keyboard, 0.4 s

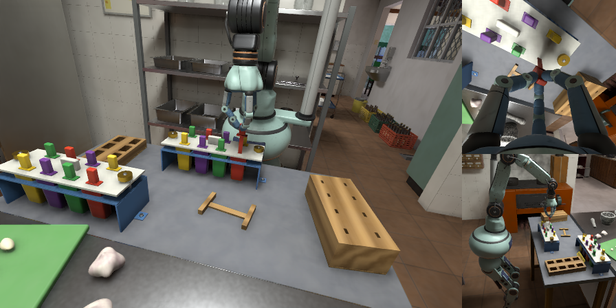R 44 200 572, 5 100 -2, 97 -5 -22, 8, tips 0 -10 145, 12 7 146, -10 6 146. Base. Camera 383, 4 45 89, 100 -8 0

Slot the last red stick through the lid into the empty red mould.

> f10 w1 x8 index -1 0 0
